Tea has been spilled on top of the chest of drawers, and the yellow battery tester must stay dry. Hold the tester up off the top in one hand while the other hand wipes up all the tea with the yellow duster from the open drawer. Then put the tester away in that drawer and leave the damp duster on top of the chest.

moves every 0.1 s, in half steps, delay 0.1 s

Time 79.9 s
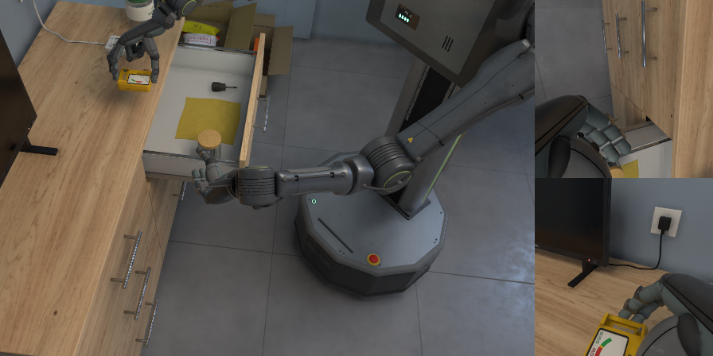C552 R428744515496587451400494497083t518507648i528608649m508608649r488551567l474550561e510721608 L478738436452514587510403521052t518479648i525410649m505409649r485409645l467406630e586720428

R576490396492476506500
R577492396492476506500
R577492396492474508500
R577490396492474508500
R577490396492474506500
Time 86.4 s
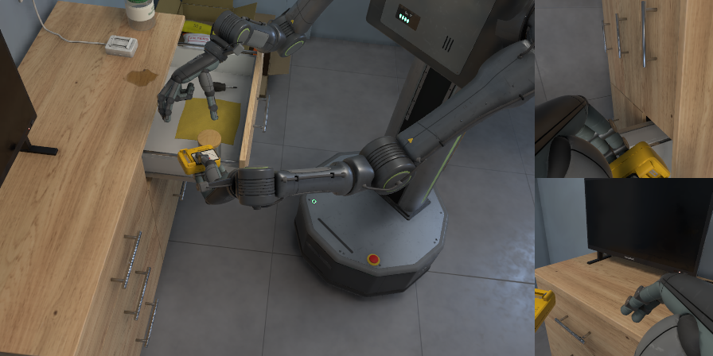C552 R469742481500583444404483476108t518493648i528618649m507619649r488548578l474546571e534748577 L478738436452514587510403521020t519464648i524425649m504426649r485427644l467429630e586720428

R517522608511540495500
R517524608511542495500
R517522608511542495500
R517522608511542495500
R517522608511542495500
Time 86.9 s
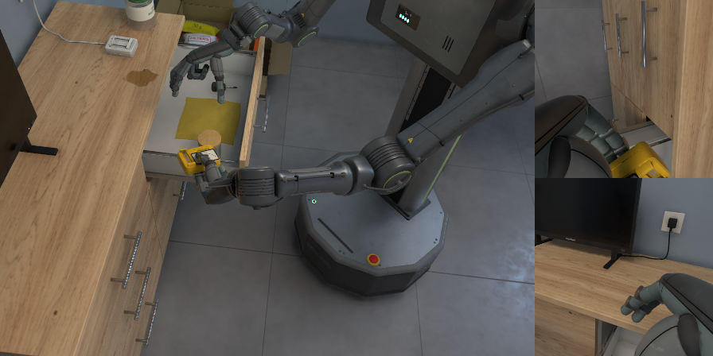C552 R471747506486587452401488507108t518493648i528618649m507619649r488548578l474546571e545749591 L478738436452514587510403521020t519464648i524425649m505426649r485427644l467429630e586720428

R517524608511542495500
R517524608511540495500 Lt498474491
R517524608511540495500
R516522609511542495500
R516522604511542495500
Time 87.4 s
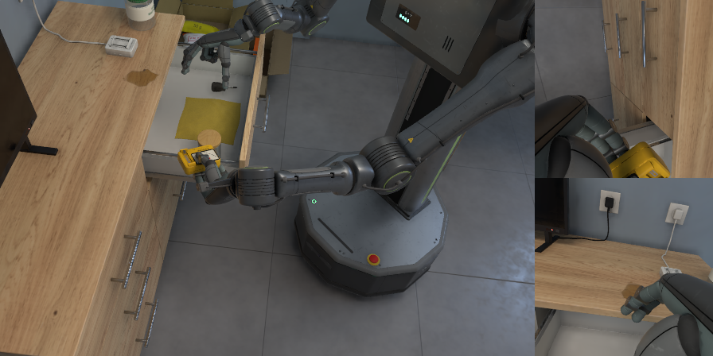C552 R474753532476591465407490536108t518493648i528618649m507619649r488548578l474546571e553747604 L478738436452514587510403521021t519464648i524425649m505426649r485427644l467429630e586720428

R515520596511538495500
R511516578509530496500
R508510555507522497500
R505506528
R505502511
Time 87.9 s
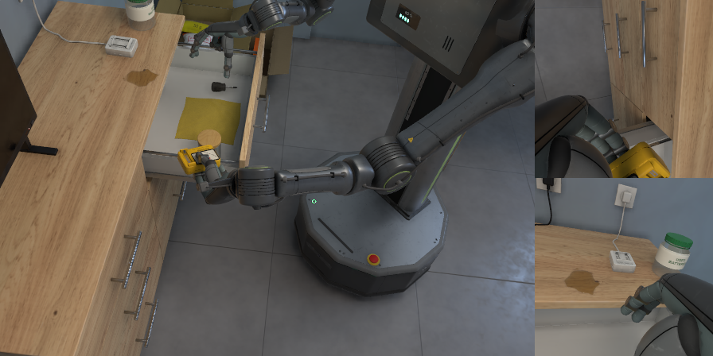C552 R476757550472593477419490557108t518493648i528618649m507619649r488548578l474546571e558744613 L478738436452514587510403521021t519464648i524425649m505426649r485427644l467429630e586720427

hold
hold
Lt497474491i500517494r500502500l500501499
R502498499t500501500i500498500m500499500
R499510498504496498500t500504500i500495500m500495500
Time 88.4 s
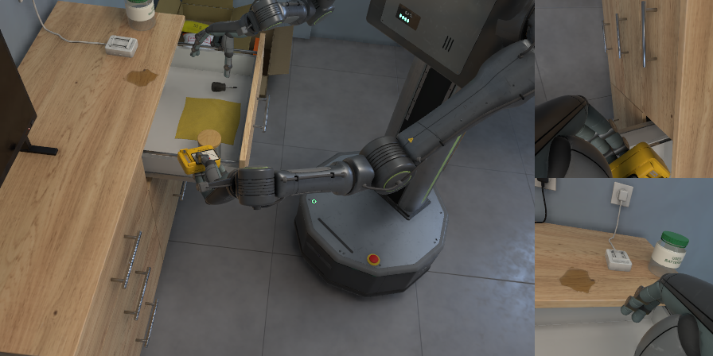C552 R476757551472593478419490558108t518493648i528618649m507619649r488548578l474546571e558744614 L478738436452514587510403521021t518464648i525426649m505426649r485426645l467429630e586720427

R497524499507492495500t499508500i500492500m500492500 Lr501504499
R493550499513486490500t499510500i500491500m500490500
R488572498518478486500t500510500i500490500m500490500
R484588498521474482500t500509500i500490500m500489500
R484596498522472480500t500508500i500496500m500495500
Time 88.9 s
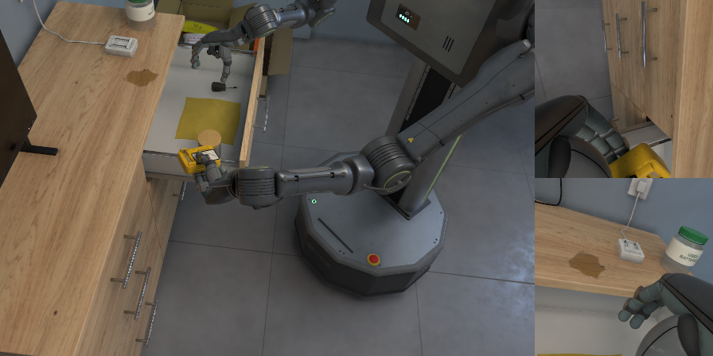C552 R475768551481597484413491548082t518505649i528604649m507606649r488548578l474546571e559745613 L478738436452514587510403521021t518464648i525426649m505426649r485427645l466429630e586720427

R483602496522472480500t500502500i500497500m500496500
R483606496523472482500t500502500
R486612497518476486500t500499500i500499500
R490618498513482490500t500509499i500495500m500495499r500500498l501500498
R494620500t500500499i500499500m500499500r500500501l501500500
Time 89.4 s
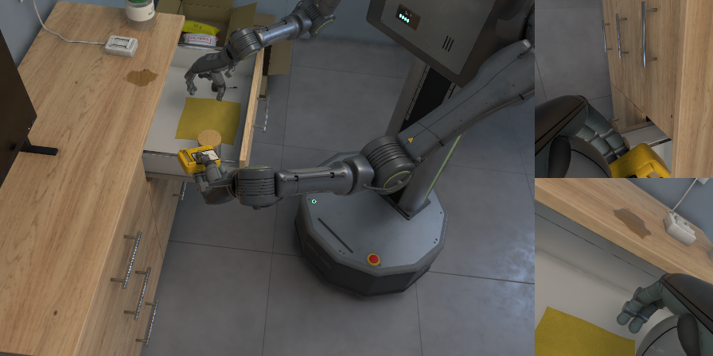C552 R471793551498600498404498528072t518510649i528600649m507600649r488548578l474546571e559748607 L478739436452514587510403521021t518464648i525426649m505426649r485427645l466429630e586720428

R496616500t500504500i500497500m500498500r501500500
R500590500501500502500t500497500i500502500m500502500r500500501l500500501
R502562499
R502534499 Ll502501500
R502520499
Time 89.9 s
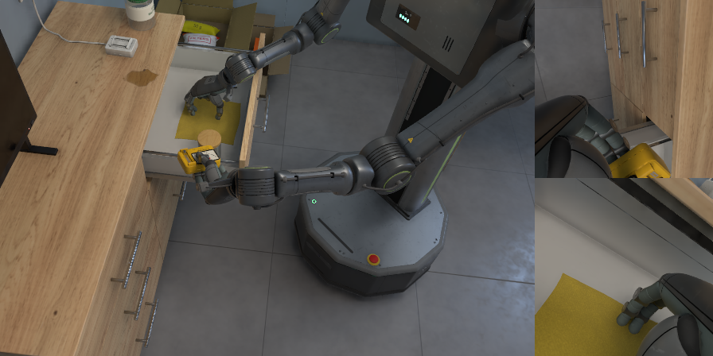C552 R470815551499600500403499525069t518512648i528599649m507599649r488548579l475546571e564751599 L478739436452514587510403521021t518464648i525426649m505426649r485427645l466429630e586720428

R502508499
R502502499500500500500
hold
hold
R503502501t500503500i500498500m500499500
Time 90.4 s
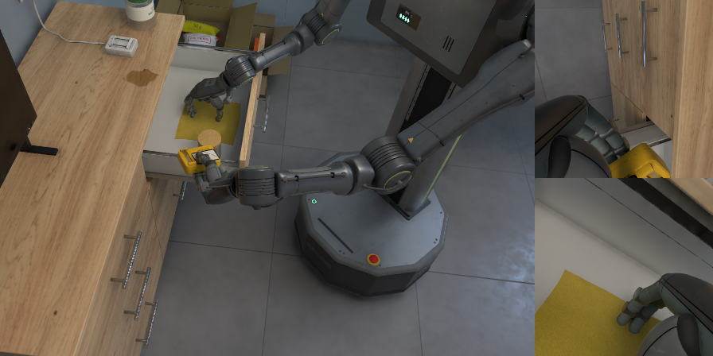C552 R470816551499600500403499525070t518512648i528599649m507599649r488548579l475546571e564752598 L478738436452514587510403521021t518464648i525426649m505426649r485426645l467428630e586720428

R503504501t500506500i500495500m500495500
hold
Ri500495500m500495500
Ri500495500m500496500
Rt501505500i500495500m500496500
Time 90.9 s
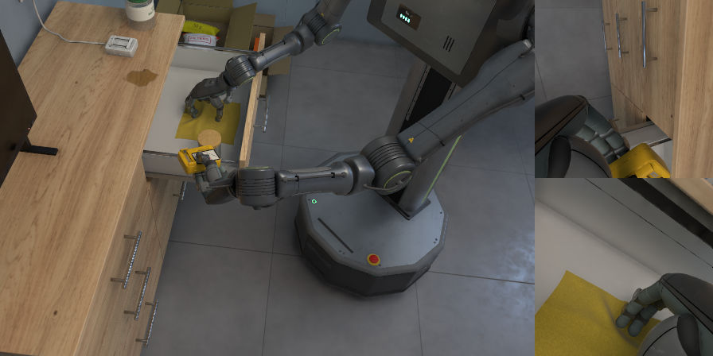C552 R470816551499600500403499525063t517513648i528594649m507594649r488548579l475546571e564752598 L478738436452514587510403521021t518464648i525426649m505426649r485426645l467428630e586720428

Rt501505500i500495500m500496500
Rt501505500i500495500m500496500
Rt501505500i500495500m500496500
Rt501506500i500494500m500496500
Ri500494500m500496500
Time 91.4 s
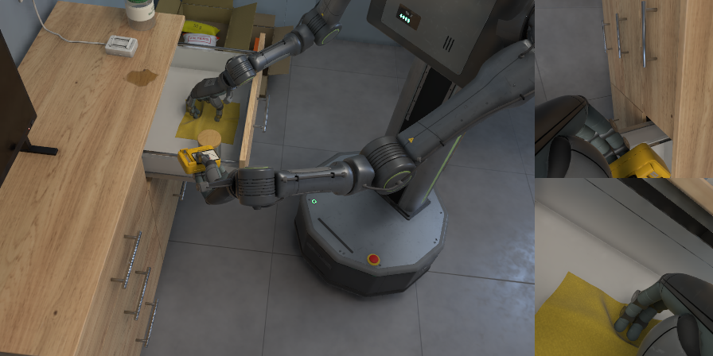C552 R470816551499600500403499525055t517515648i528588649m507588649r488548579l475546571e564752598 L478738436452514587510403521021t518464648i525426649m505426649r485426645l467428630e586720428

Rt500506500i500494500m500496500
Rt500506500i500494500m500496501
Ri500494500m500496501
Rt500506500i500494500m500495500
Rt500506500i500494500m500495500
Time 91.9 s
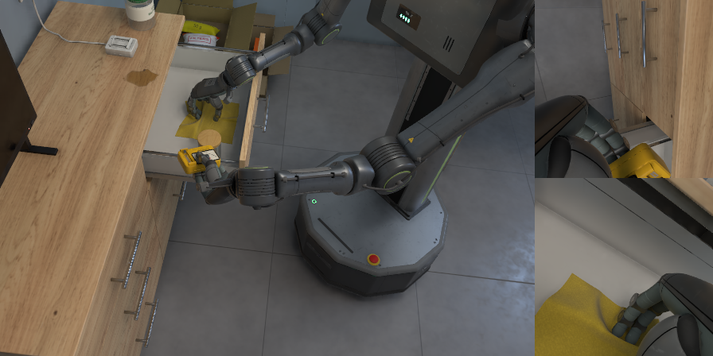C552 R470816551499600500403499525043t517520648i528580650m507581649r488548579l475546571e564752598 L478738436452514587510403521021t518464648i525426649m505426649r485426645l467428630e586720428

Rt500506500i500494500m500495500
Rt500507500i500494500m500495500
Rt501507500i500493500m500495500
Rt501508500i500493500m500495500
Rt501508500i500493500m500495500
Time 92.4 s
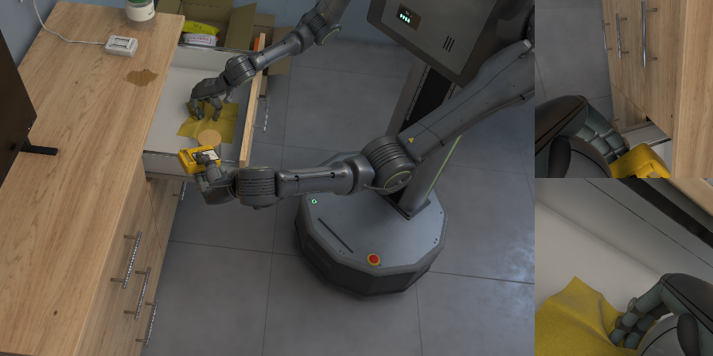C552 R470816551499600500403499525031t517524649i529571650m507573649r488548579l475546571e564752599 L478738436452514587510403521021t518464648i525426649m505426649r485426645l467428630e586720428

Rt500509500i500493500m500495500
Rt500510499i499493499m500495500
Rt500510499i499492499m500495500
Rt500511499i500494499m500495500
Rm500495500
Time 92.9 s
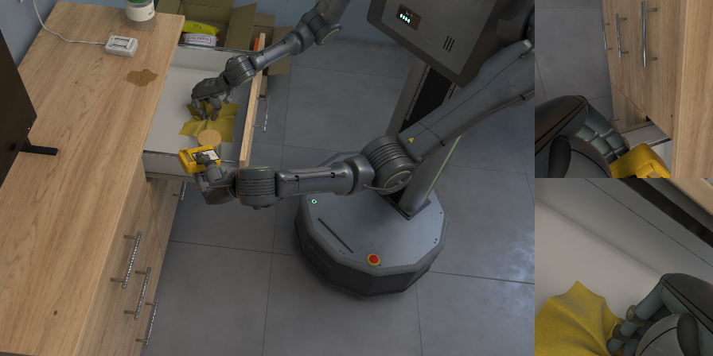C552 R471816551500600500403500525015t517530649i528560650m507565649r488548579l475546571e564752599 L478738436452514587510403521021t518464648i525426649m505426649r485426645l467428630e586720428

Rt501510499m500495500
Rt501510499m500495500
Rt501510499m500495500
Rt500509499
Rt500509500
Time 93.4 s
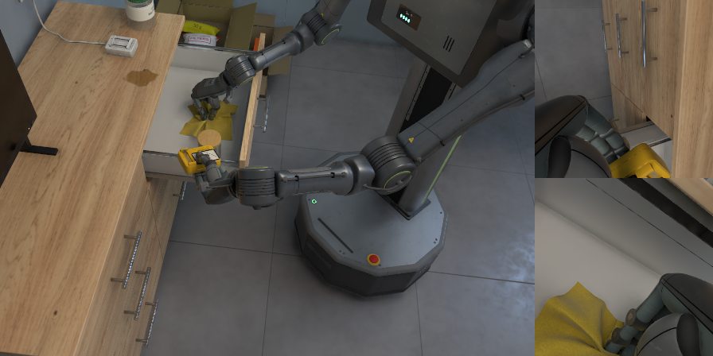C552 R470816551500600500403500525001t518539649i529557649m507558649r488548579l475546571e564752599 L478738436452514587510403521021t518464648i525426649m505426649r485426645l467428630e586720428

Rt500509499
Rt500511499
R502504504t500512498
R502492504t501516495i498495498m500495497
R502472504t503531488i496488495m499488492r500500497l500501497
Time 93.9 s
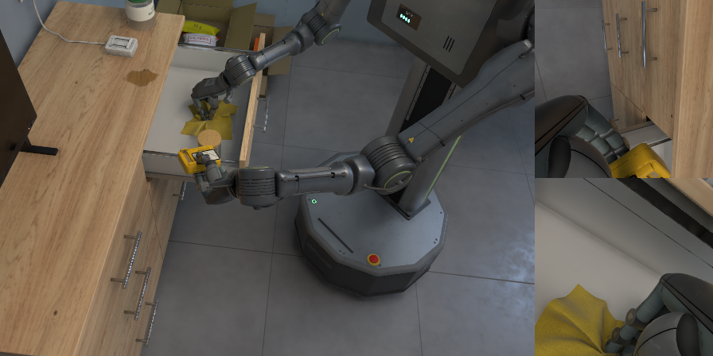C552 R471816551500600500403500525000t518542650i529558649m507559650r488548579l475546571e564752599 L478738436452514587510403521021t518464648i525426649m505426649r485426645l467428630e586720428

R501436502t505544479i493481491m497480488r500500496l501500497 Lt499474491m501507498l500501500
R502404499500498504500t506548476i492480490m496479486l501501497
R504386498499496507500m495479487r500500497l501501497
R506380500500494511500r500500497l501501497 Ll501502499
R506378500501490517500i492482491r500500497l500501497
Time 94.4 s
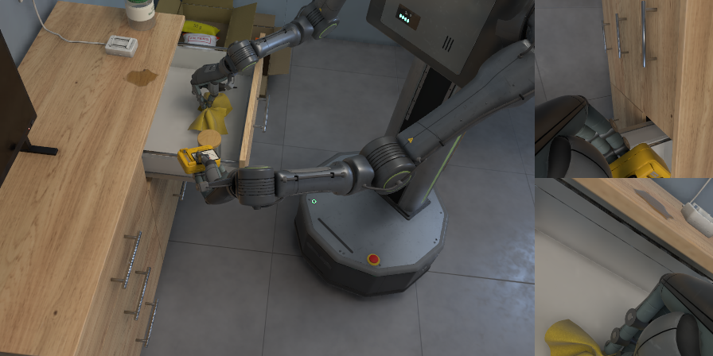C552 R470799551496600500403496524000t517544649i530556648m507559650r488548574l475548566e562750604 L478738436452514587510403521021t518464648i525426649m506426650r485426645l467428630e586720428

R506378500499488522500m497478486r500501497l500500497
R504378500498486525500r500501497l500500497
R502378499498486525500r500501497l500501497
R492380497498486527500r500501497
R482382494498486527500
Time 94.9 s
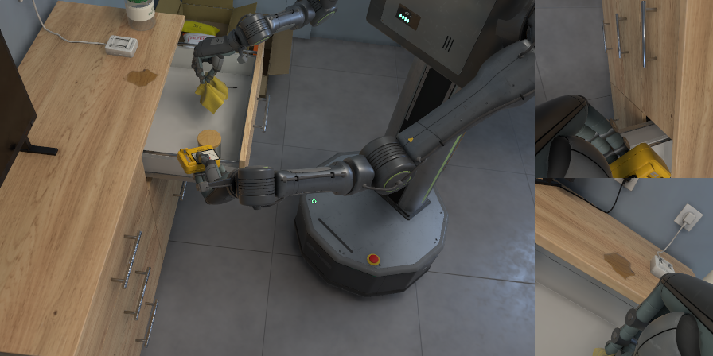C552 R470771551479598497403479515000t517544649i529556648m508559650r489549569l474549562e561744614 L478738436452514587510403521021t518464648i525426649m506426650r485426645l467428630e586720427

R468388492498486527500r499501498l500501499
R458394487498484527500r499502499
R445402484498486527500
R444414485499488524500
R453436487500490520500
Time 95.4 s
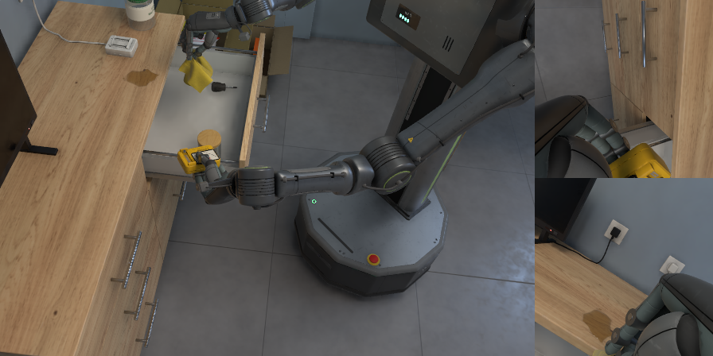C552 R460747548460591493408460504000t517544649i529556648m508559650r488551567l474550560e548735623 L478738436452514587510403521021t518464648i525426649m506426650r485426645l467428630e586720427

R467458490499492513500
R485478495
R495488498
hold
R502498499
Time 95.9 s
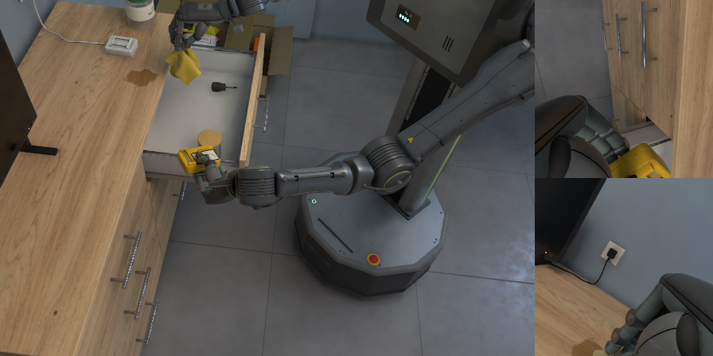C552 R453740547453588491412453501000t517544649i529556648m508559650r488551567l474550560e540729626 L478738436452514587510403521021t518464648i525426649m506426650r485426645l467428630e586720427

hold
hold
Lm500507497l502501500
hold
hold
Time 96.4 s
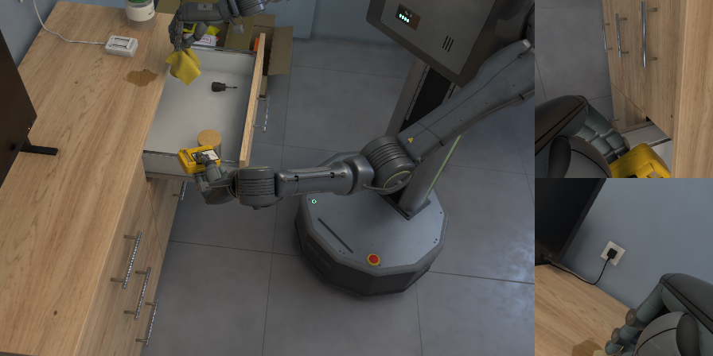C552 R453740547453588491412453501000t517544649i529556648m508559650r488551567l474550560e540729626 L478738436452514587510403521021t518464648i525426649m505426649r485426645l467428630e586720427

hold
hold
R487498499
R467500499
R434502498
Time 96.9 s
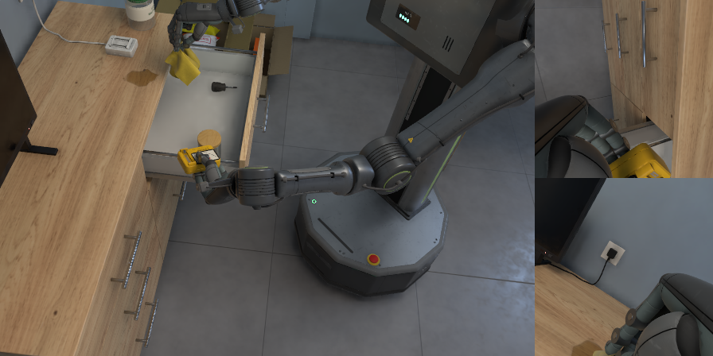C552 R452740547453588491412453501000t517544649i529556648m508559650r488551567l474550560e540729626 L478738436452514587510403521021t518464648i525426649m505426649r485426645l468428630e586720427

R405506497
R387514496
R385524495
R401548496
R425574497
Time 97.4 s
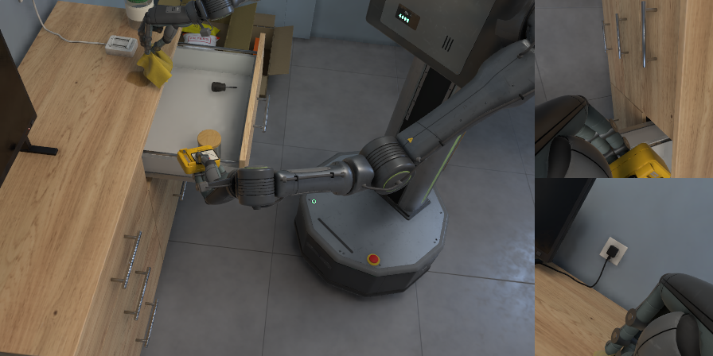C552 R429744546454588491411454501000t517544649i529556648m508559650r488551567l474550560e528725621 L478739436452514587510403521021t518464648i525426649m505426649r485426645l468428630e586720428

R452598501
R475604498
R500582480
R523550462
R549522466
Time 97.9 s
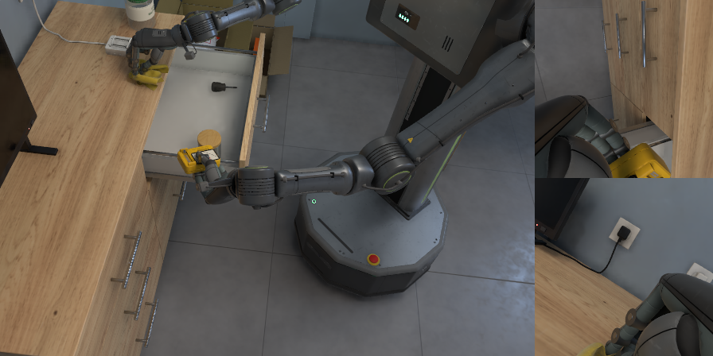C552 R420764544454588490411454501000t517544649i529556648m508559650r488551567l474550560e530734611 L478738436452514587510403521021t518464648i525426649m505426649r485426645l468428630e586720428

R565506490
R562502528
R540502559
R499502570
R461502562
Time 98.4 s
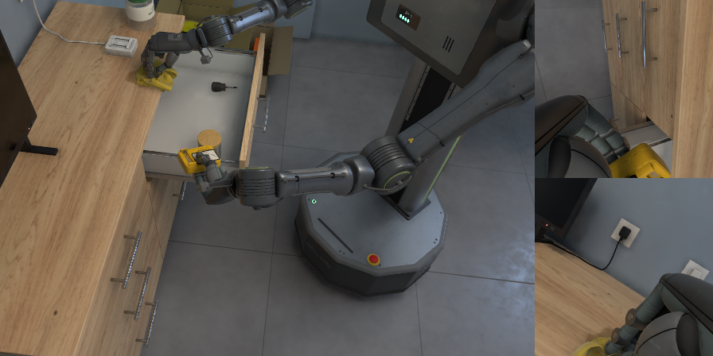C552 R431766546453588490412453501000t517544649i529556648m508559650r488551567l474550560e539738613 L478738436452514587510403521021t518464648i525426649m505426649r485426645l468428630e586720428

R432502533
R419500499
R433500459
R460498430
R504498418
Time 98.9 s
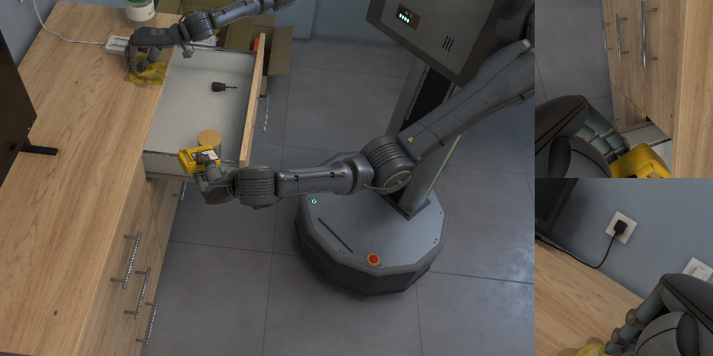C552 R416766548454588490411454501000t516544649i529556648m508559650r488551567l474550560e530732613 L478739436452514587510403521021t518464648i525426649m505426649r485426645l468428630e586720427

R542498424
R576500448
R594500480
R593500524
R575500559
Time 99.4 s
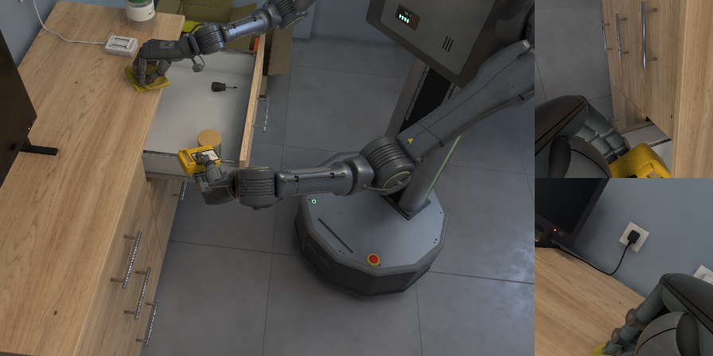C552 R428766536453588491412453501000t516544649i529556648m508559650r488551567l474550560e535741602 L478738436452514587510403521021t518464648i525426649m505426649r485426645l468428630e586720428

R542500589
R507500599500500500500
R465500591
R429500569 L502498499
R405500532
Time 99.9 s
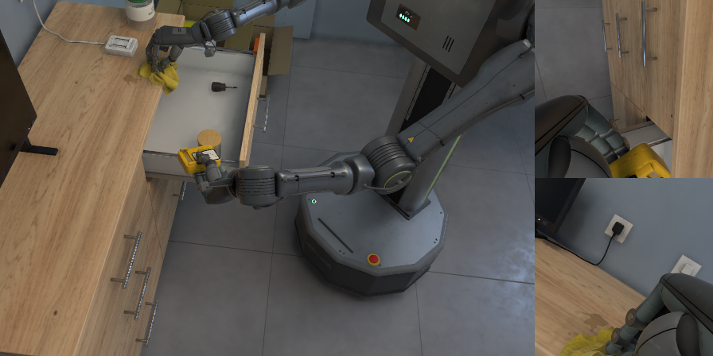C552 R431766554453588490412453501000t516544649i529556648m508559650r488551567l474550560e541734621 L478738436452514587510403521021t518464648i525426649m505426649r485426645l468428630e586720428

R396498496
R409498454
R432500422 Lt500474491r500505498l500501500
R475498400
R516498395
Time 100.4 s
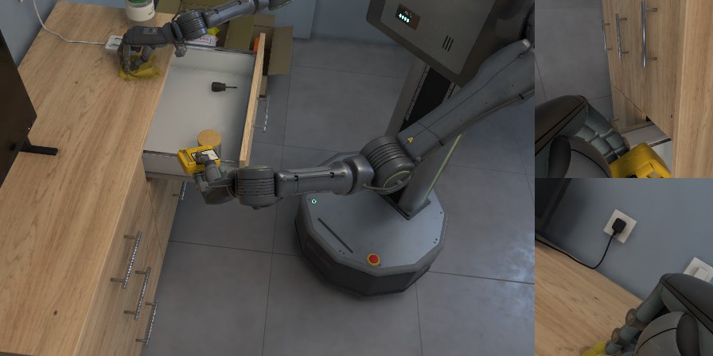C552 R411766548454588491411454501000t516544649i529556648m508559650r488551567l474550560e526731612 L478738436452514587510403521021t518464648i525426649m505426649r485427645l467428630e586720427

R559500410 Ll501502499
R589500434
R608500472
R610500508
R589500551
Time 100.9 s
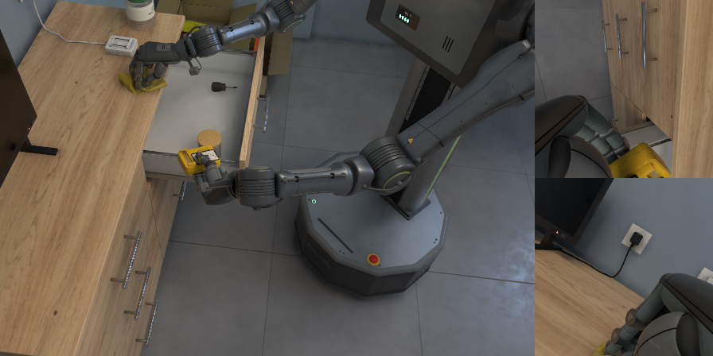C552 R426766533453588491412453501000t516544649i529556648m508559650r488551567l474550560e534742599 L478738436452514587510403521021t519464648i525426649m505426649r485427644l467429629e586720427

R560500585
R526500608
R497500610
R456500590
R423500563
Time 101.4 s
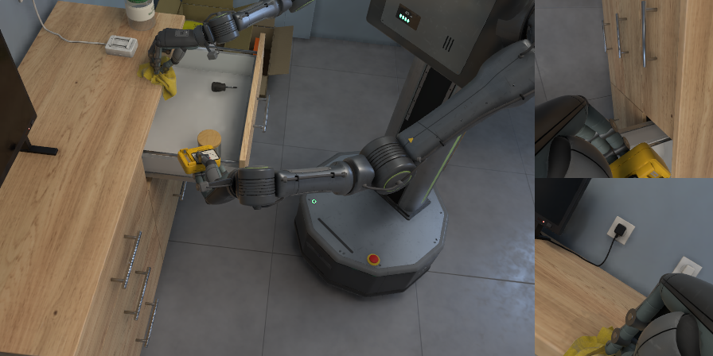C552 R434766552453588490412453501000t516544649i529556648m508559650r488551567l474550560e543736619 L478738436452514587510403521021t519464648i525426649m505426649r485427644l467429629e586720427

R399498523
R395498488
R406498448
R421498421500504500500
R431498399496506500500
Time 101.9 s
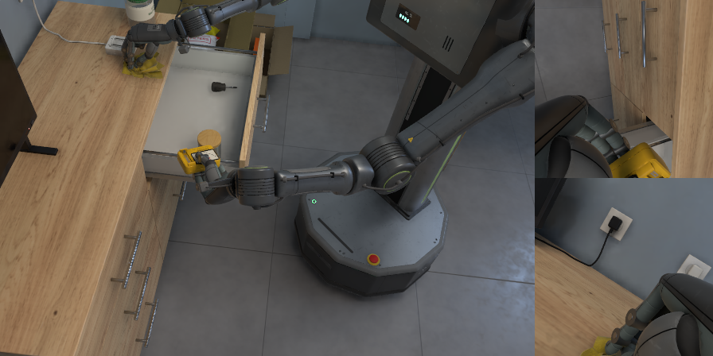C552 R413766552454588491411454501000t516544649i529556648m508559650r488551567l474550560e528729616 L478738436452514587510403521021t519464648i525426649m505426649r485427644l467429629e586720427

R433496389493510499500
R435496387491512499500
R435494387488514498500
R436494390488514498500
R439492398488514498500
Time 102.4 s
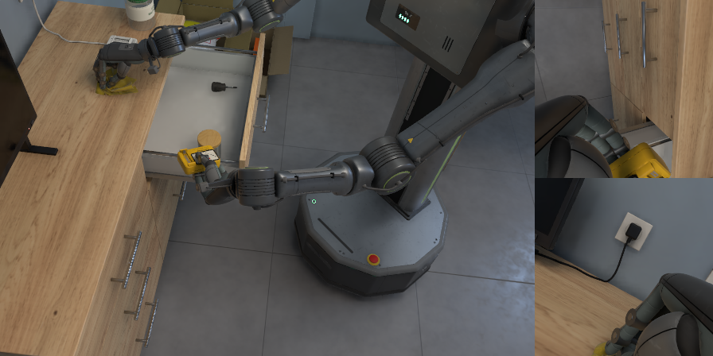C552 R397766528455588488411456511000t516544649i529556648m508559650r488551567l474550560e515734587 L478738436452514587510403521021t519464648i525426649m505426649r485427644l467429629e586720427

R452492418493512499500
R470492443496508500500
R486494471 Lt498474491i499517494r501504499l501500500
R497496488498502501500
hold
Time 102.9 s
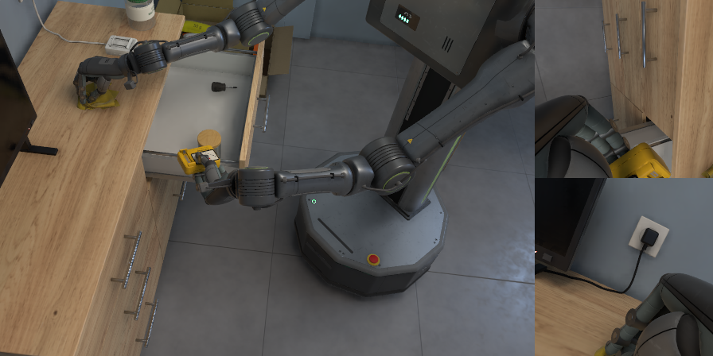C552 R388765513455589488411458519000t516544649i529556648m508559650r488551567l474550560e506731566 L478738436452514587510403521021t519464648i525426649m505426649r485427645l467429630e586720428

hold
hold
R503494501t506539482i495488494m498485490l500499501
R503492501t502505498i502516504m500514501r500498505l501498503
R503492501t502463501i504546504m501542502r500497510l501497508
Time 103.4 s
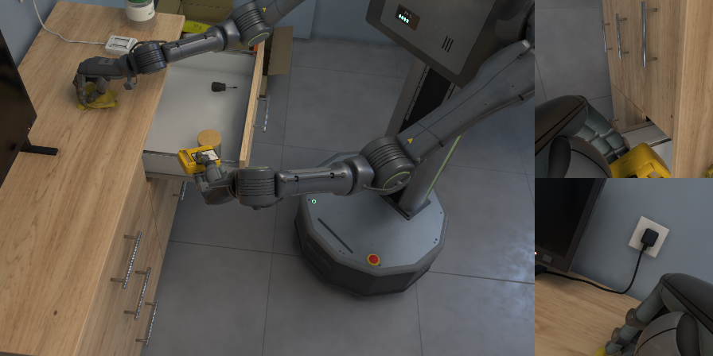C552 R388765513455588487411458520000t516545649i528557649m507560650r488551567l474549561e506731566 L478739436452514587510403521021t518464648i525426649m505426649r486427645l467428630e586720428

R503492501t502446500i500558500m501555500r500498506l501498505
Rt500450499m500542498r500500503
R504500500t500460495i496520496m499521497r500500502l500500502
R506504500t499466493l500500503
R506498499t498468492r500500503
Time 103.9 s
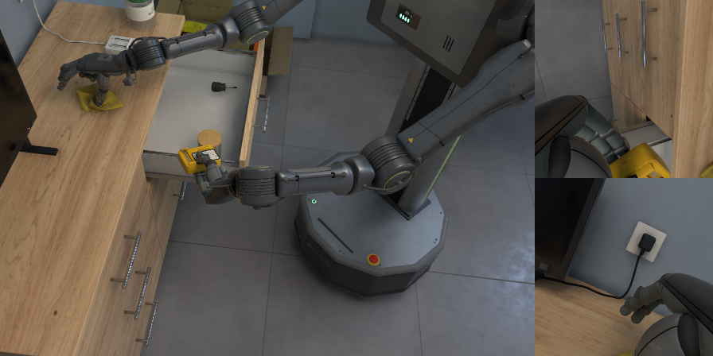C552 R387762513455588487412458520094t520506651i528617649m507618649r488548576l474547568e505730566 L478738436452514587510403521021t518464648i525426649m505426649r486427645l467428630e586720428

R506484499500498500500t497472491i500501500r500500502l501500502
R504464500500496500500t496478492
R503426503501490497500t497489495
R506392500500484496500t499507502
R518380492500478494500t501516506
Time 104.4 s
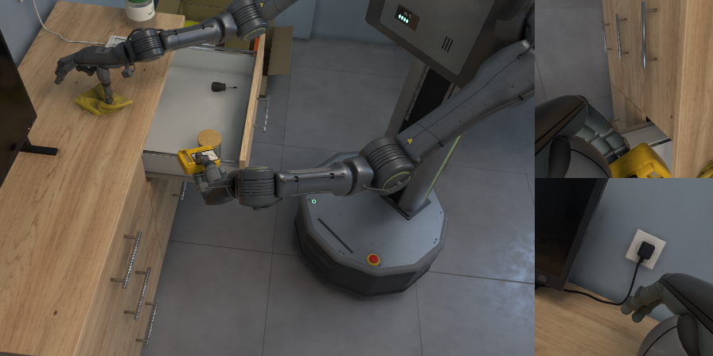C552 R388754513457589485410459516114t517474642i528619649m507619649r488548578l475547571e504729569 L478739436452514587510403521021t518464648i525426649m505426649r486427645l467428630e586720428

R537390480500476494500t502516506
R562420463501474491500t503510503
R585452449501474491500t500504501
R598480439501476491500
R605492436501478491500
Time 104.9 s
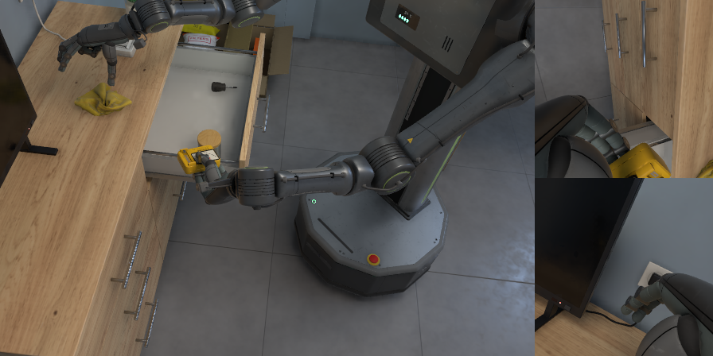C552 R400735506465591478407464499109t518493648i528619649m507619649r488548578l475547571e500723577 L478738436452514587510403521021t518464648i525426649m505426649r486427645l467428630e586720428

R605496436499478492500
R605496436499478492500
R605498436501478491500
R606498433501478491500
R606496433501478491500
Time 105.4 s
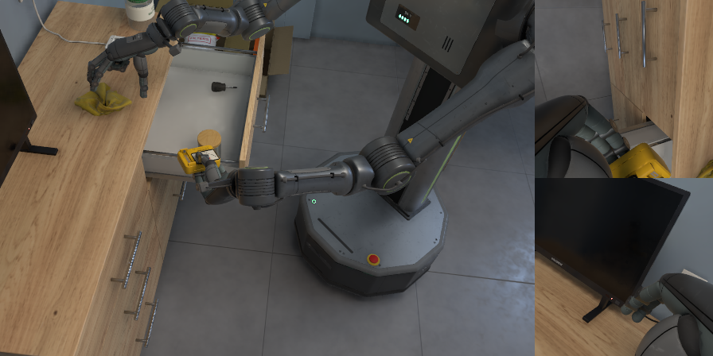C552 R423735491475593474406470483109t518493648i528619649m507619649r488548578l475547571e507731573 L478738436452514587510403521021t518464648i525426649m505426649r486427645l467428630e586720428

R605496436499478492500
R605496436499478492500
R605498436501478491500
R605498434501478491500
R604498432501478491500
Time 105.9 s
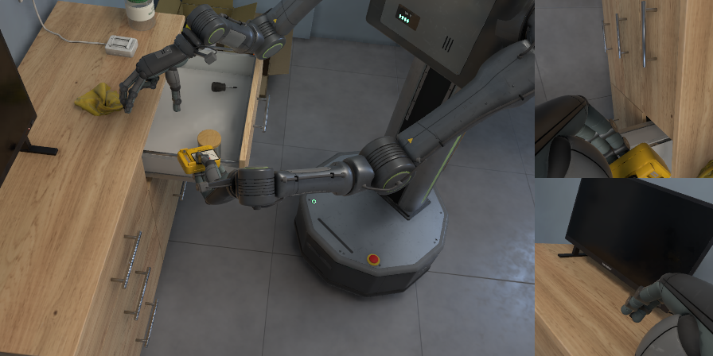C552 R447734477485594470409475468109t518493648i528619649m507619649r488548578l475547571e516739562 L478738436452514587510403521021t518464648i525426649m505426649r486427645l467428630e586720428

R599498430500480494500
R591500427500484494500
R578504422500490496500
R564506416501494497500
R554508416
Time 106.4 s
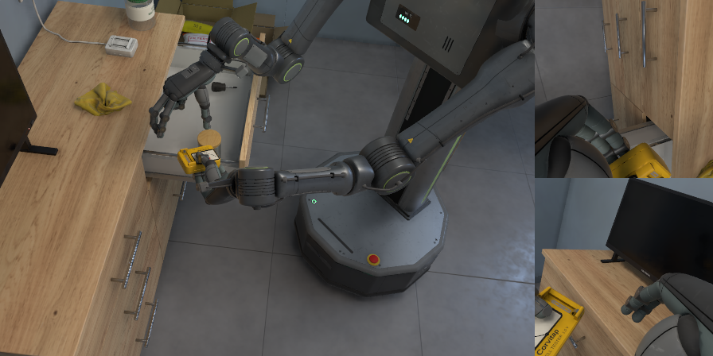C552 R467735460492595469412479457109t518493648i528619649m507619649r488548578l475547571e530746543 L478738436452514587510403521021t518464648i525426649m505426649r486427645l467428630e586720428

R544508420
R537506432
R529502446
R521498463
R514498477
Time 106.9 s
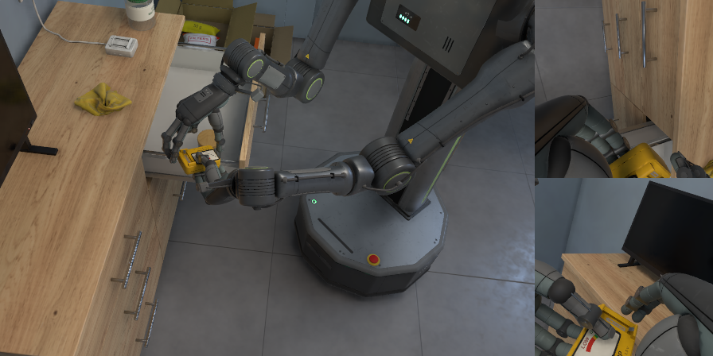C552 R476737444493595470413479456109t518493648i528619649m507619649r488548578l475547571e544746524 L478738436452514587510403521021t518464648i525426649m505426649r486427645l467428630e586720428

R508498488
hold
hold
hold
Rt500502500i500498500m500498500
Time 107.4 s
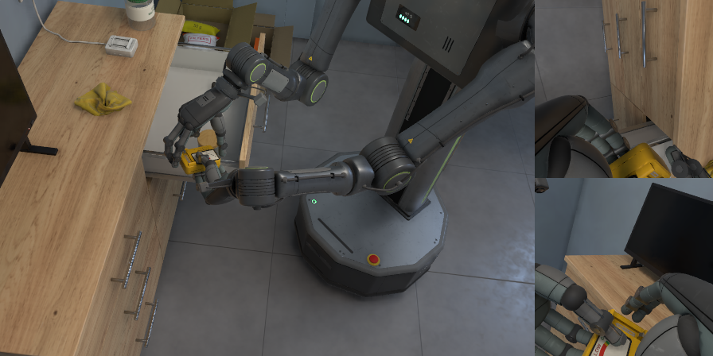C552 R477737442493595469413479456109t518493648i528619649m507619649r488548578l475547571e547745521 L478738436452514587510403521021t518464648i525426649m505426649r486427645l467428630e586720428

Rt500505500i500495500m500495500
Ri500495500
Rt500504500i500495500m500495500
Rt500504500i500495500m500495500
Rt500504500i500495500m500495500
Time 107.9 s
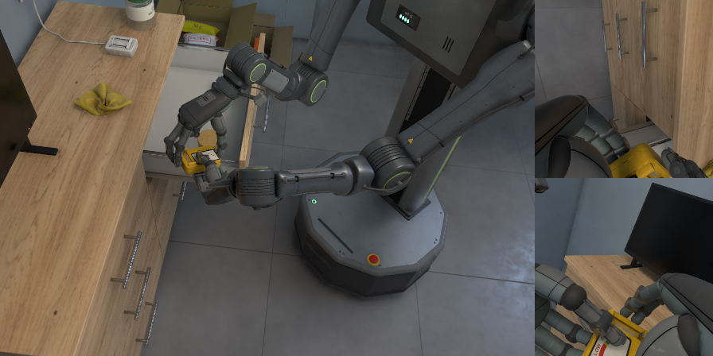C552 R477737442493595469413479456096t518498648i528612649m507613649r488548578l475547571e547745521 L478738436452514587510403521021t518464648i525426649m505426649r486427645l467428630e586720428

Rt500504500i500495500m500495500
Rt500504500i501500500m500495500
Rt500504500i500501500m500495500
Rt500499500i500499500m501500500
Rt500509500i500493500m500495499r500500499l500500499
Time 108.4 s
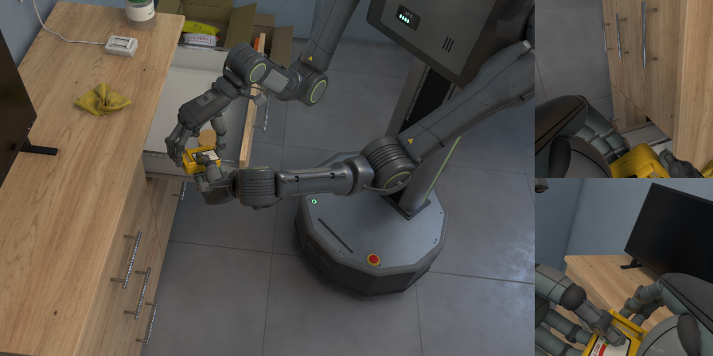C552 R477737442493595469413479456087t518503648i528610649m507608649r488548578l475547571e546745521 L478738436452514587510403521021t518465648i525426649m505426649r486427645l467428630e586720428

Rt501521500i499488501m500490499r500500496l500500497
Rt501530498i499485500m500485498l501500497
Rr500500496l501501497
Rt501529498i499484500m500484498r500500497l501501497
Rr500500497l501501497
